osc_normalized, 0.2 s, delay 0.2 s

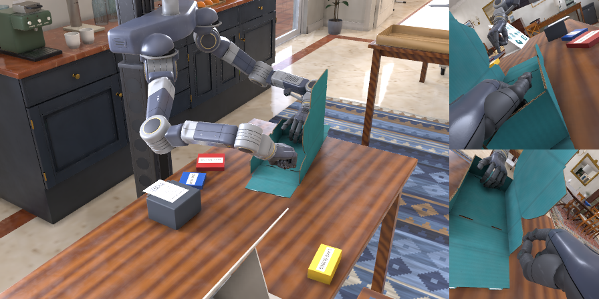R 545 -367 849, 10 18 -98, 46 86 21, 0, tips 33 78 94, 29 110 121, 5 40 64, -10 38 59, -22 37 55. L 502 7 770, -18 -41 -89, -10 91 -40, 0, tips 60 -93 84, 23 -58 116, 5 -61 121, -12 -57 115, -31 -56 103. Base. Camera 820 -1570 1596, -31 82 -48, 94 34 -3

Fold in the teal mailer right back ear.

[0.047, 0.168, -0.092, -0.082, -0.158, 0.022, 1.00, 0.000, 0.000, 0.000, 0.000, 0.000, 0.000, 0.000, 0.000, 0.000, 0.000, 0.000, 0.000, 0.000, 0.000, 0.000, 0.000, 0.000, 0.000, 0.000, 0.000, 0.000, 1.00, 0.000, 0.000, 0.000, 0.000, 0.000, 0.000, 0.000, 0.000, 0.000, 0.000, 0.000, 0.000, 0.000, 0.000, 0.000, 0.000, 0.000, 0.000]
